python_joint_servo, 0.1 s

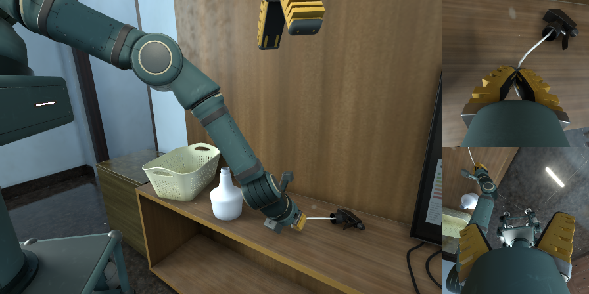R joints -30 48 -20 92 -6 47 19, 579 -41 452, 0 0 -100, 0 -100 0, 87. L joints 2 110 -9 42 70 -34 -44, 691 159 29, 57 38 -73, 59 -81 3, 0. Torso joints 32. Camera 462 -367 411, 8 96 -28, 99 -10 -6
right.servo_j([-0.521, 0.840, -0.356, 1.613, -0.102, 0.818, 0.338])
right.gripper.move(0.087)
left.servo_j([0.035, 1.917, -0.164, 0.734, 1.223, -0.596, -0.774])
left.gripper.move(0.000)
torso.move(0.032)

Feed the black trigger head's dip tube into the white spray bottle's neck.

pass
